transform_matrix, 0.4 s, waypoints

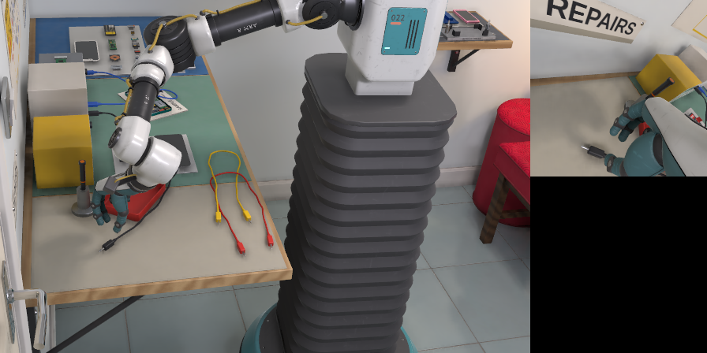R 246 -633 59, 4 -9 -100, -74 -68 3, 24, tips 15 27 124, 24 66 125, 6 66 125, -10 41 66, -21 39 60. Base. Camera 1494 -571 1020, -81 17 -56, 15 99 8
matrix: 0.675 -0.737 0.042 0.246 -0.732 -0.675 -0.086 -0.633 0.092 0.027 -0.995 0.059; gripper: 0.024; thumb: 0.015 0.027 0.124; index: 0.024 0.066 0.125; middle: 0.006 0.066 0.125; ring: -0.010 0.041 0.066; little: -0.021 0.039 0.060
base: 0.000 0.000 0.000

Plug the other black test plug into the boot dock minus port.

matrix: 0.674 -0.737 0.050 0.247 -0.732 -0.675 -0.089 -0.633 0.100 0.024 -0.995 0.014; middle: 0.006 0.067 0.125; little: -0.021 0.040 0.059
